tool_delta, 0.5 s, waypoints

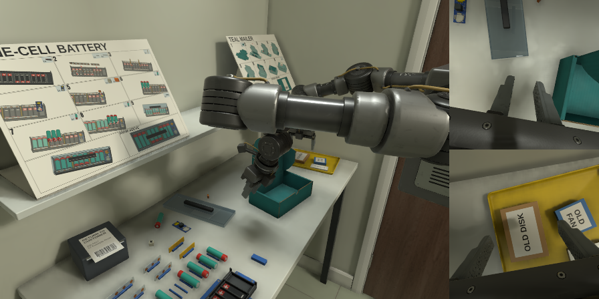R 381 531 1298, 20 91 35, 86 0 -51, 96. L 82 488 791, -28 91 29, 72 0 70, 30. Base. Camera 613, 0 39 92, 100 0 0

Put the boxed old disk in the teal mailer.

R474495555500500499488 L500500500 B500500500
